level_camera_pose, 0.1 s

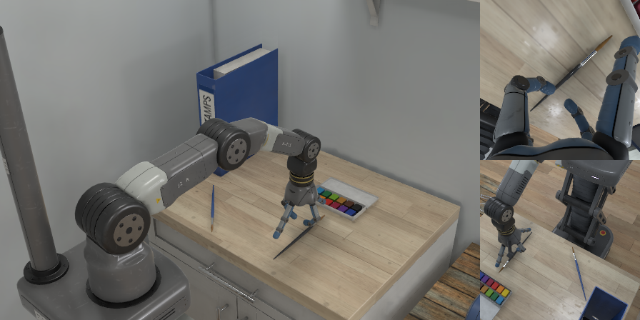R 125 985 1270, 0 100 1, 72 1 -69, 23, tips 0 -18 111, 96 0 109, 0 18 111, -95 0 110. Camera 1892, -2 53 85, 100 3 0
R531746568500600501572501431023t500500500i500500500m500500500r500500500

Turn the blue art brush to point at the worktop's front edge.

R525740572500600500580501440024i501500499m500501500r498500498
